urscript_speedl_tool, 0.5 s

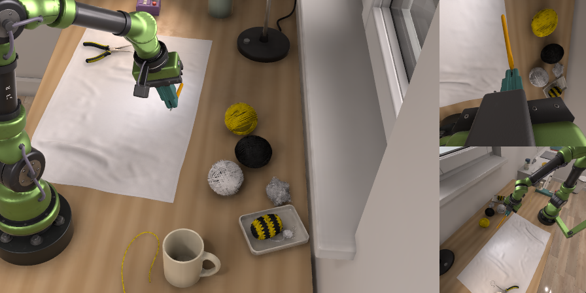R -63 894 1000, 27 95 12, 96 -27 -5, 2. Camera 1061, 4 72 69, 100 -5 0

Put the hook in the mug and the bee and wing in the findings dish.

speedl(in_tool([-0.220, 0.082, -0.052, -0.09, -0.38, -0.60]), a=5)
rq_move(255)
